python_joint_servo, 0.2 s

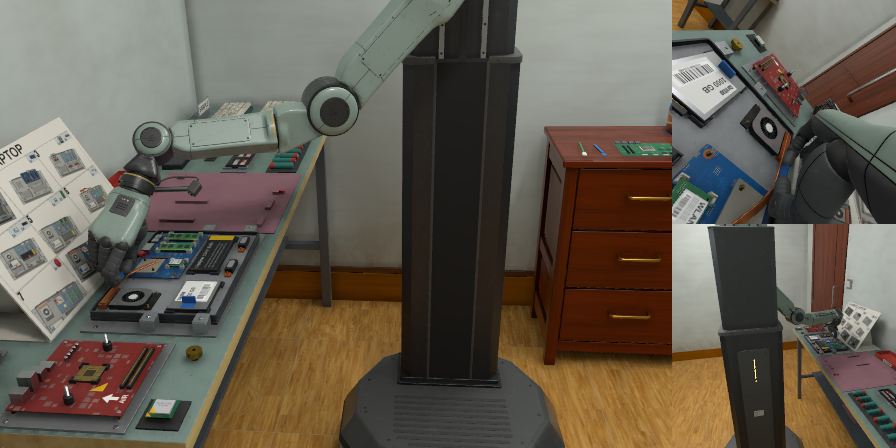R joints 72 38 52 36 -63 -82, 407 -642 24, 5 -28 -96, 100 -7 7, 7, tips 22 38 128, 25 73 131, 8 54 76, -14 51 68. Torso joints 671. Base. Camera 1442 -106 618, -90 -11 -41, -11 99 -4
arm.servo_j([1.257, 0.658, 0.900, 0.634, -1.098, -1.435])
arm.gripper.move(0.007)
arm.move_thumb(0.022, 0.038, 0.128)
arm.move_index(0.025, 0.073, 0.131)
arm.move_middle(0.008, 0.054, 0.076)
arm.move_ring(-0.014, 0.051, 0.068)
torso.move(0.671)
base.move(0.000, 0.000, 0.000)

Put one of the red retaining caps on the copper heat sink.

arm.servo_j([1.258, 0.659, 0.895, 0.637, -1.095, -1.437])
arm.move_thumb(0.022, 0.037, 0.128)
arm.move_index(0.025, 0.074, 0.131)
arm.move_middle(0.008, 0.053, 0.077)
arm.move_ring(-0.014, 0.050, 0.068)
